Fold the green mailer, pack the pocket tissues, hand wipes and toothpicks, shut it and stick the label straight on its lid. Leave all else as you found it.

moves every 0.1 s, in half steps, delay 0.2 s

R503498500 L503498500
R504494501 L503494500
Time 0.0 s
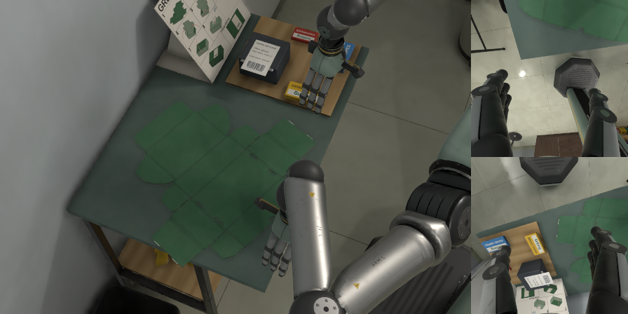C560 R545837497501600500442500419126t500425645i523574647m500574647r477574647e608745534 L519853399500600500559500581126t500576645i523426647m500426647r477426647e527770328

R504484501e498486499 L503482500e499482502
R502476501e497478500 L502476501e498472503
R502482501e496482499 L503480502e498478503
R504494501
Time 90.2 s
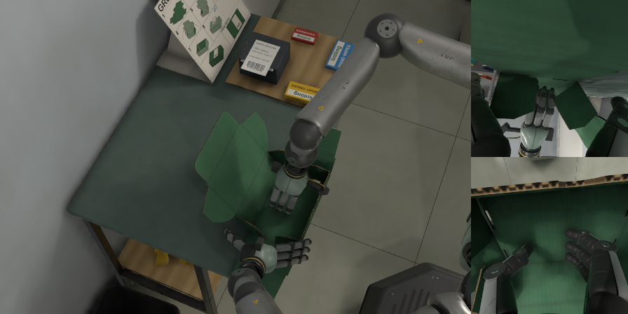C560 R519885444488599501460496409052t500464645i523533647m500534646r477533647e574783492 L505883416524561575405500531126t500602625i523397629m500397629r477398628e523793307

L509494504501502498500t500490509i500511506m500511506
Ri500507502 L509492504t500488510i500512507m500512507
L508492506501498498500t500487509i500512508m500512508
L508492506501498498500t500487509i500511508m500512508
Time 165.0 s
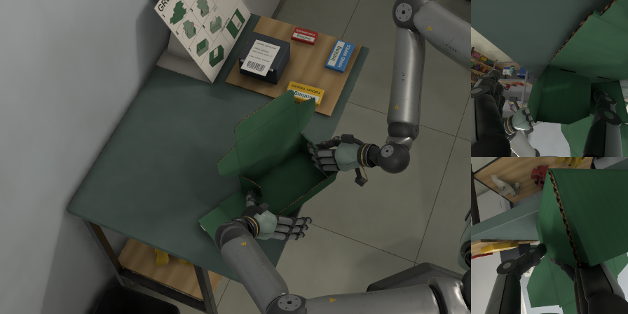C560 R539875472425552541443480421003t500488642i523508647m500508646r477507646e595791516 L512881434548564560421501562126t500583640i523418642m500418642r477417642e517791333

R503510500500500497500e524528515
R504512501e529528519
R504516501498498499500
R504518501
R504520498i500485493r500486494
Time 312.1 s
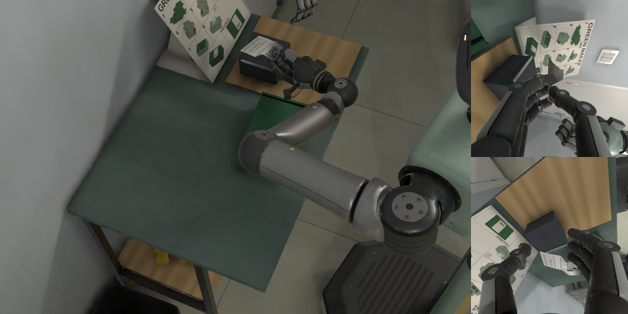C560 R523840566482597484567500426060t500460645i523538647m500538646r477538646e607762550 L516850534430522568485402515000t500507644i523501645m500494647r477500645e504804429

hold
R502498497
B500500501
B494496509
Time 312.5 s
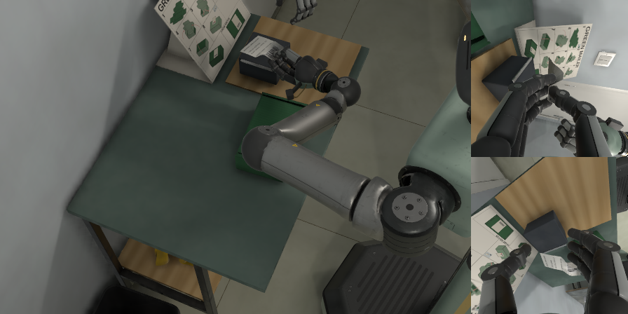C560 R523840566482597484567500426060t500460645i523538647m500538646r477538646e607762550 L515849534429521567485402514000t500507644i523501645m500494647r477500645e505803432

B485489523
B474480540
B466473553
Lt500496499m500509495 B459468563
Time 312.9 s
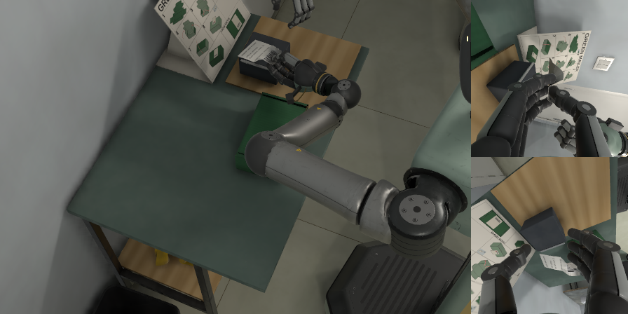C560 R521841561483597483570499429060t500460645i523538647m500538646r477538646e606762550 L514850529426521563484402514000t500507644i523501645m500494647r477500645e508803428

B456466568
B458467567
B460468564
B466473555
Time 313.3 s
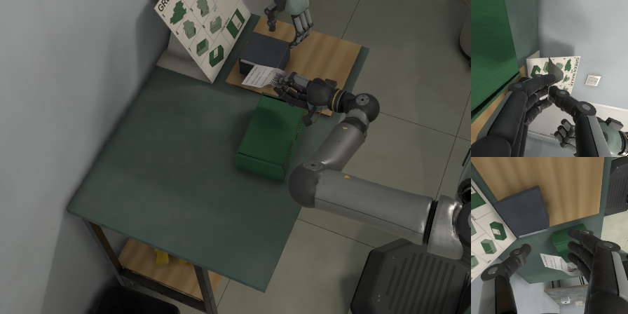C560 R519840541486597480583500444060t500460645i523538647m500538646r477538646e604762546 L519849508415520548482402510000t500507644i523501645m500494647r477500645e529803409

B473479543
B482487528
B492494512
L498500496
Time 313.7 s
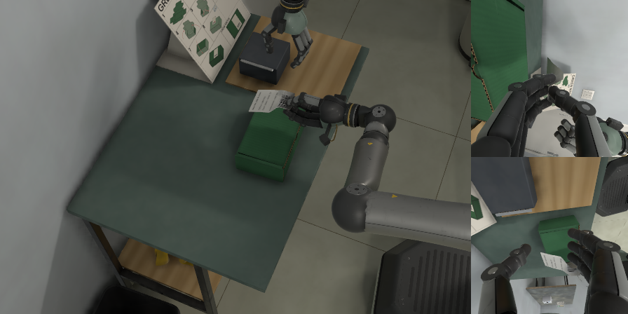C560 R519840525490597478590500457060t500460645i523538647m500538646r477538646e601762542 L524849493409520535481402508000t500507644i523501645m500494647r477500645e551804395

hold
hold
hold
hold
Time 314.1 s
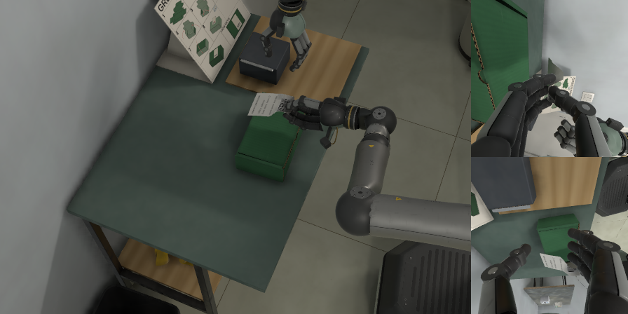C560 R518841524490597478591500458060t500460645i523538647m500538646r477538646e601762542 L523850491408521534480402507000t500507644i523501645m500494647r477500645e554804393

hold
hold
hold
hold
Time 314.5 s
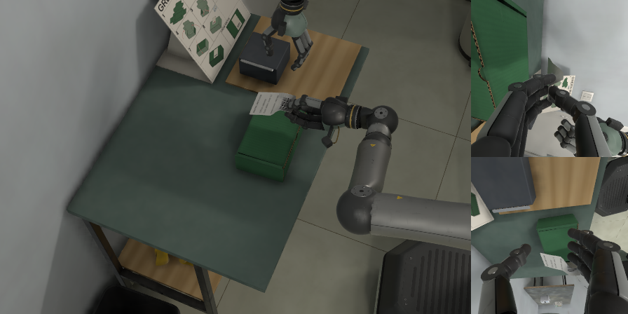C560 R519840524490597478591500458060t500460645i523538647m500538646r477538646e601762542 L524849492408521534481402507000t500507644i523501645m500494647r477500645e554803394

R473506473514498508500 L501512496498502493500
R443516446527496515500 L498526493495502486500
R428522429533496517500 L494534488495504484500
R428522432533498519500 L493532490495504486500
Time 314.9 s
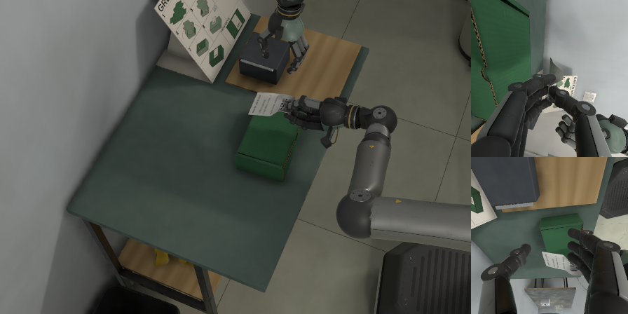C560 R514841521486598484591506459060t500460645i523538647m500538646r477538646e600762541 L523852492409524534477403509000t500507644i523501645m500494647r477500645e554806392

R433524436531496518500 L498528493497502490500
R441526442528496516500 L503522500
R458538449517498510500 L504520501
R478548459506500505500 L503518500498500499500
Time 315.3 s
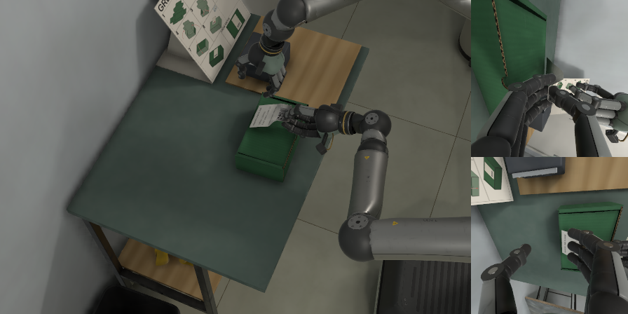C560 R499847507475597506590526465060t500460645i523538647m500538646r477538646e589763526 L522859490412533535469406512000t500507644i523501645m500494647r477500645e556817385

R490552473 L503512500
R497548483
R500544493
R502540497
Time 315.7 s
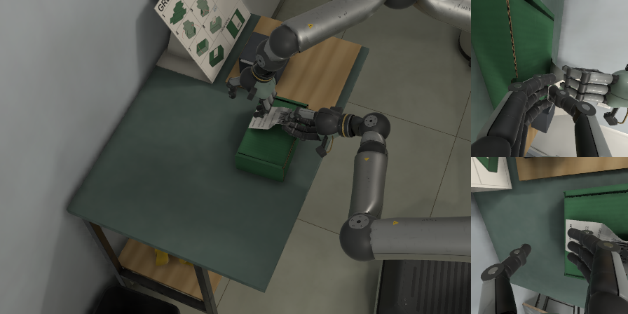C560 R493858500472595511589530467060t500460645i523538647m500538646r477538646e583769515 L522862490413534534468406513000t500507644i523501645m500494647r477500645e557819386

R501522498 L501498498
R504506498
R504498498 Li500501500m500511495r500501500
hold
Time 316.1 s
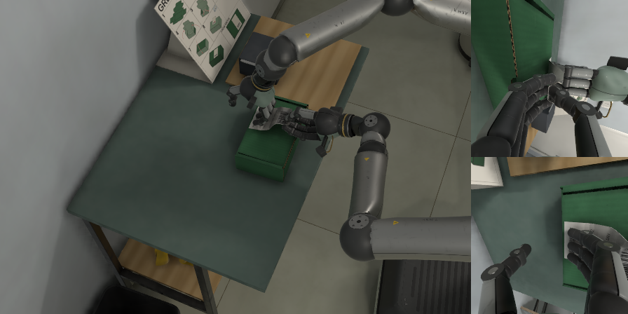C560 R493865499471595511589531467060t500460645i523538647m500538646r477538646e582774515 L522862490413534534468406513000t500507644i523501645m500493647r477500645e557819386

hold
hold
R503500500
R501504498
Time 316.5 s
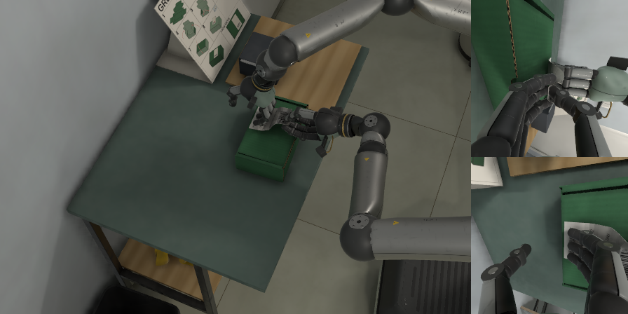C560 R493865499471595511589531467060t500460645i523538647m500538646r477538646e582774515 L522862490413534534468406513000t500507644i523501645m500494647r477500645e557819385

R500506500
R500506500
R502508501i500501500
hold
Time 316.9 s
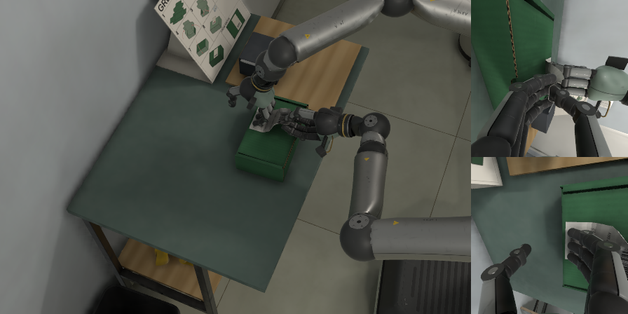C560 R493865499471595511589531467060t500460645i523538647m500538646r477538646e582775515 L522862490413534534468406513000t500507645i523501645m500494647r477501645e557819385

R506506499i500501500
R512508497r500501501
R519508494m500501501
R524510491i500503500r500503501
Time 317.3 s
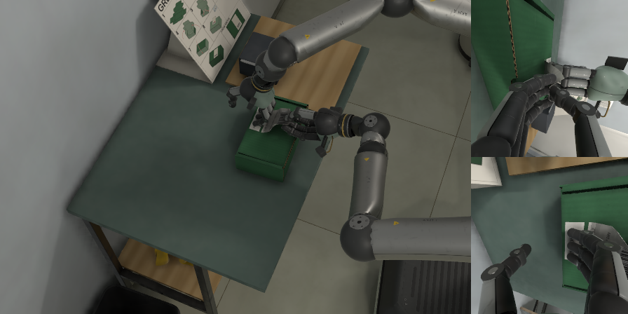C560 R493866499472595511589530467059t500460645i523537646m500537646r477537646e582775514 L522862490413534534468406513000t500508645i523501645m500494647r477501645e557819385

R520510493m500504501r500505501
Ri500505501r500506501
Rm500507501r500507501
Ri500506501r500508501 Lt500497499i500499501m500508497
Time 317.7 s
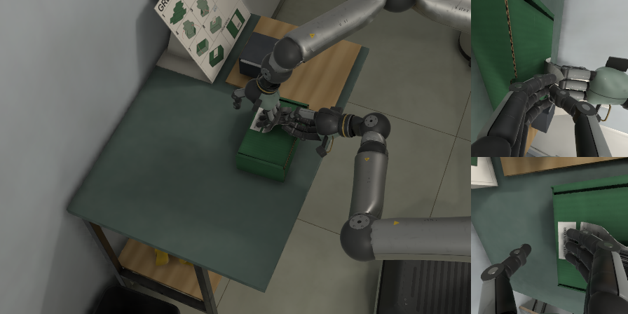C560 R496866498471595511589531467056t500460645i523536646m500534646r477534646e583774517 L522862490413534534468406513000t500508645i523501645m500494647r477500645e557819385

R506510499m500508501r500509501
Ri500506501m500508501r500509501 L500494500
Ri500507501m500509501r500510501 L497488500
Rm500509501 L497486500t500498499m500504498
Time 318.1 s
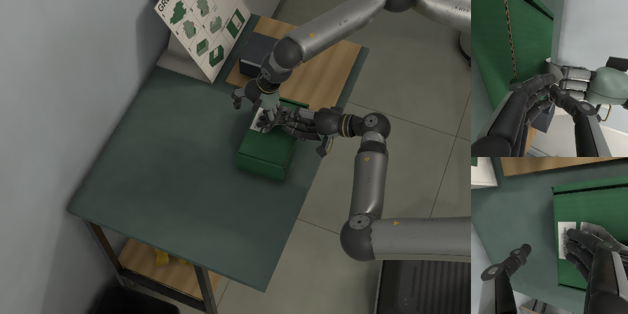C560 R496866498471595511589531467057t500460645i523536646m500535646r477535646e583774517 L522862490413534534468406513000t500508645i523500646m500494647r477500645e557819385

Ri500507501m500509501r500510501 L498490499t500499500m500501500
Rm500509500 Lt500501500m500499500r500500499
Rr500508500 Li500499500r500499500
Lt500501500m500499500
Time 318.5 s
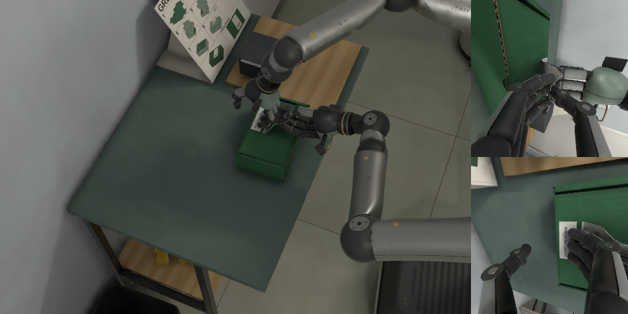C560 R496866498471595510589530467060t500460645i523538647m500538647r477538647e583774517 L521860490413534534468406513000t500509645i523500646m500493648r477499645e557819385

Lt500501500i500498500m500498500r500499500
Lt500505500i500494500m500494500r500494500
R506512499 Lt500508499i500488500m500490499r500486500
Rm500506501 Lt500511499i500485500m500486498r500484500
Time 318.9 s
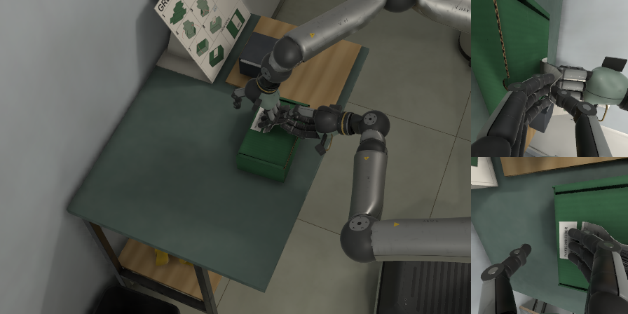C560 R496866498471595511589530467061t500460645i523538647m500539646r477539646e583774517 L521860490413534534468406513000t500510645i523499646m500492647r477498645e557819385

Rr500507501 Lt500510500i500486501m500485499r500484501
Lt500506500m500488499r500492501
Rm500505501r500506501 Lm500492500
L510500497
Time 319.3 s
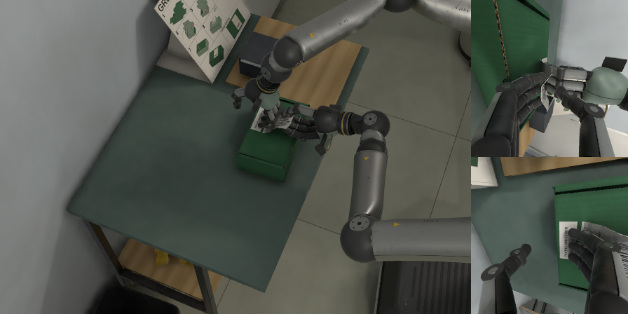C560 R496866498472595511589530467062t500460645i523538647m500539646r477539646e583774517 L521860490413534534468406513024t500520645i523484646m500478646r477481646e557819385

L520504493500500497500i500499500m500499500
L530506490499500494500i500499500m500501501
R506510499m500504501 L536504489499498494500m500505501
Rr500505501 L534504488498498496500m500506501
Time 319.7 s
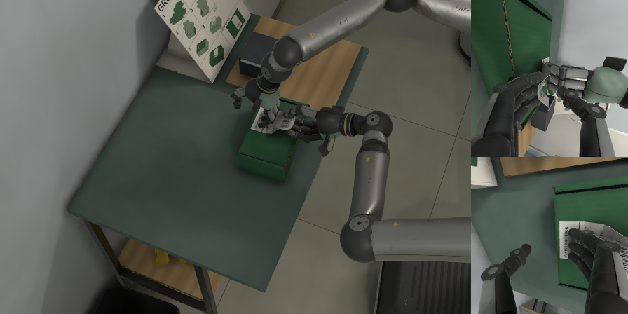C560 R496866498472595510589530467062t500460645i523539647m500539647r477539647e583774517 L524861489413536534467407513030t500522645i523481647m500474646r477480646e557819385

L534506488498498496500
Ri500504500 L534506488
Rm500504501 L533506489498498496500
L522504477t500504500i500496500m500497500r500496500
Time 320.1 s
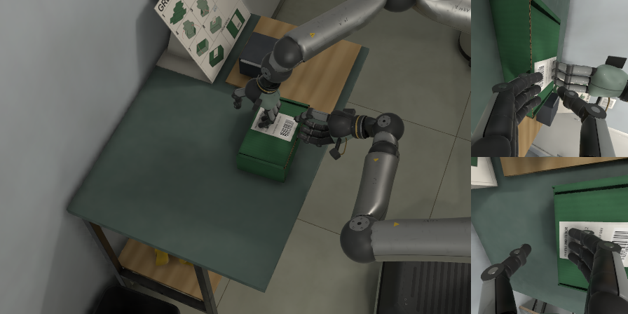C560 R497865498472595510589530467061t500460645i523539647m500539647r477539647e583774517 L531862487414539533463408513025t500522645i523480647m500479647r477480646e557819385

Ri500503500m500503500 L500502453t500507500i500492500m500493500r500493500
Rr500504500 L485498437t500508500r500493500
L483498433
Ri500502500 L486498448t500503500
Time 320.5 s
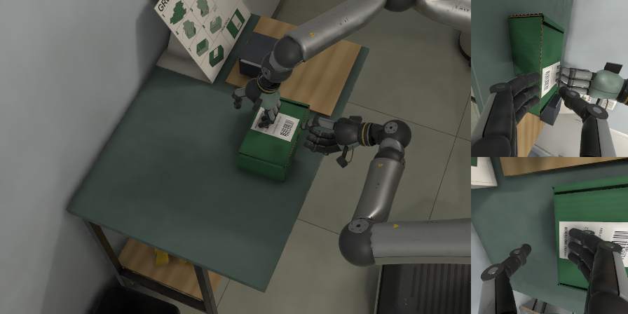C560 R497865498472595510589530467061t500460645i523539647m500539647r477539647e583774517 L534863480414540532462409514032t500525645i523476647m500475647r477475646e556817382

L493500475
Rr500504501
Rm500503501
Ri500502501
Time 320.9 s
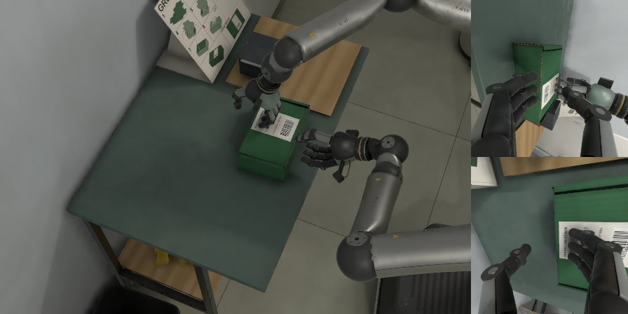C560 R497866498472595511589530467061t500460645i523539646m500538646r477538646e583774518 L531863471414540532462408514039t500529645i523472647m500472647r477472646e553812372

Ri500501501
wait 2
L500500500
hold
Ri500501500m500503500 L501500498
hold
R506510499
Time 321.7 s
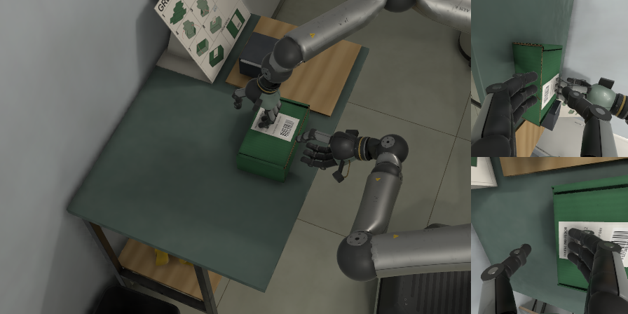C560 R497866498472595511589530467061t500460645i523539647m500538647r477538647e583774517 L531863471414540532462409514039t500529645i523472647m500472647r477472646e554812373

R516510495500500500500
R527512490498500496500i500501500
R533514489498500493500
R534514488499500492500
R536514489499500492500r500507501
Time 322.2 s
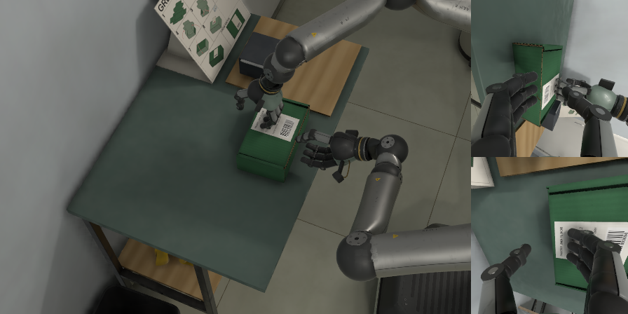C560 R499866497473596510590529466060t500460645i523537646m500537646r477536647e584774519 L531863471414540532462409514039t500529645i523472647m500472647r477472646e554812372

R536514489499498492500i500503501m500505501r500508501
R536514489499498492500r500509501
R537516487499500492500
R537514487498500493500i500504501m500506501r500510501
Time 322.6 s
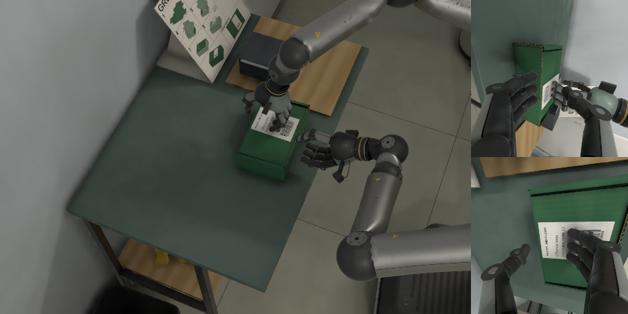C560 R505867495479597508591523466059t500460645i523537646m500537646r477536647e584773521 L531863471414540532462409514039t500529645i523472647m500472647r477472646e554812372

R536514489498500493500
R536514489499500492500
R534514488499500492500r500509500
R524512491i500504500
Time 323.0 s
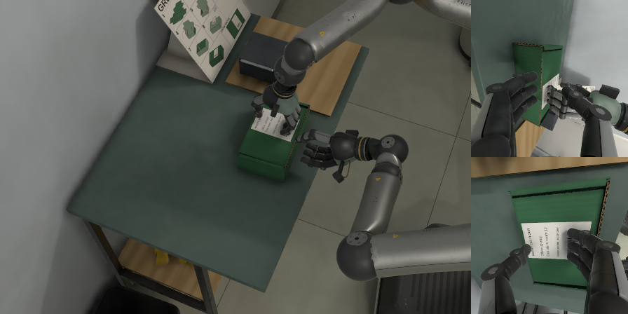C560 R512867492484599505592517465060t500460645i523537647m500538647r477538647e585773523 L531863471414540532462408514039t500529645i523472647m500472647r477472646e554812372

hold
Rr500506500
Rr500504500
R506502499r500503501 L500496493t500502500i500498500m500498500r500498500
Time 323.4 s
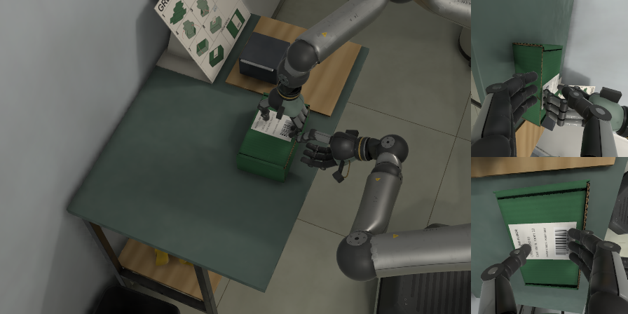C560 R516868490488599504593513465061t500460645i523538647m500538647r477541646e586773523 L531863471414540532462409514039t500529645i523472647m500472647r477472646e554812372

R506466499r500502501 L491486458t500505500i500495500m500495500r500495500
R506428505499500502500t500497500i500503500m500507500r500504500 L483474423t500508500i500492500m500492500r500492500
R521424528492504501500t500494500i500504500r500502500 L480466403501500498500t500511500i500489500m500489500r500489500
R538450556486508499500t500491500i500507500m500506500r500504500 L480466399t500512500i500488500m500488500r500488500
